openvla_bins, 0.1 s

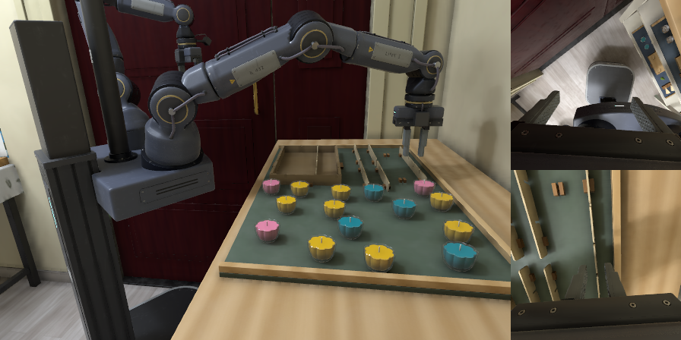R 426 -50 882, 5 95 32, 98 2 -20, 26. L -233 -315 1189, 5 95 32, 63 22 -74, 110. Base. Camera 1166, -5 -95 -32

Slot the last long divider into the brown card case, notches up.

129 130 130 128 128 128 61 128 128 128 128 128 128 255 128 128 128
